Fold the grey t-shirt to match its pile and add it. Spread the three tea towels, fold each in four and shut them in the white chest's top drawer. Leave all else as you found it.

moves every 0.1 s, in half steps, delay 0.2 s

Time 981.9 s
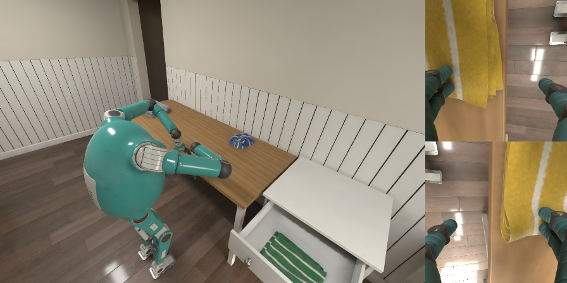C532 R489718491512598515562481576107t500439646i512561647m488565646e522649419 L452719529514598512426518436110t500564645i512437647m488437647e392623560

Rm500497501
R501502499
Rm500496501
L500502500
R500504500 L500504500
L500506500
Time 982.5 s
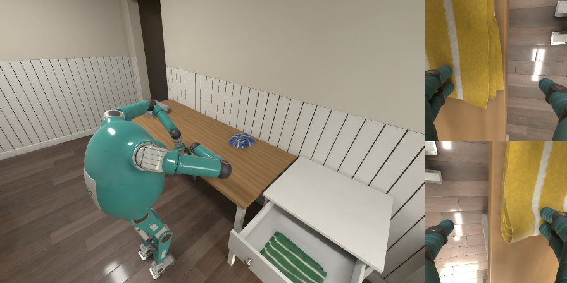C532 R489718491512598515562481576111t500436646i512563646m488565646e522649419 L452719529514598513426519436110t500564645i512437647m488437647e392623560

Rm500495502 L501506501
L501504501
Rm500494502 L501504501
R500504500
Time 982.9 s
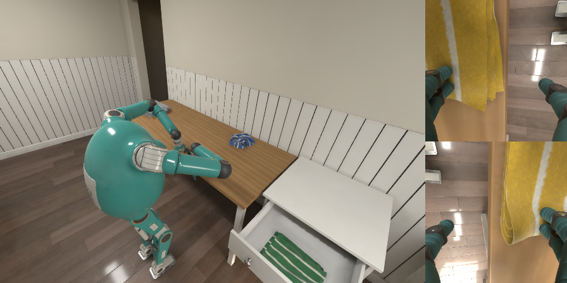C532 R489719491513598515562480576111t500436646i512563646m488564647e522649419 L452720529514598513426519436110t500564645i512437647m488437646e392624560

hold
hold
Rm500497500
hold
